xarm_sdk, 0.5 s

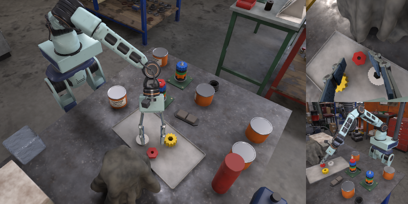R 738 -63 85, 43 -42 -80, -70 -71 -1, 64. Base. Camera 1063 -385 851, -46 46 -76, 71 70 -1
arm.set_servo_cartesian([737.6, -63.3, 85.4, -179.6, -37.2, -44.7])
arm.set_gripper_position(397)
base.move(0.0, 0.0, 0.0)

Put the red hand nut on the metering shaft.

arm.set_servo_cartesian([748.9, -76.9, 51.5, -179.6, -37.3, -44.7])
base.move(-0.1, -0.1, 0.0)
